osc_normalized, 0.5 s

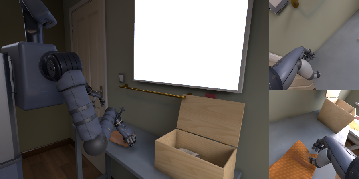R 457 -217 29, 22 13 -97, 22 -97 -8, 29, tips 15 25 124, 21 69 125, 4 69 125, -13 70 122, -27 72 110. L 580 240 153, 6 -2 -100, -94 34 -7, 51, tips 15 -14 124, 21 -80 126, 4 -80 126, -13 -80 121, -28 -82 109. Camera -224 -815 506, 77 62 -15, 63 -77 1

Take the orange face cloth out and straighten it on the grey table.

[0.018, -0.071, 0.165, -0.057, 0.055, 0.196, 0.22, 0.000, -0.015, 0.000, 0.000, 0.016, 0.000, 0.000, 0.012, 0.000, 0.000, 0.013, 0.000, 0.000, 0.015, 0.000, 0.000, 0.000, 0.000, 0.000, 0.000, 0.000, -0.06, 0.000, 0.000, 0.000, 0.000, 0.000, 0.000, 0.000, 0.000, 0.000, 0.000, 0.000, 0.000, 0.000, 0.000, 0.000]
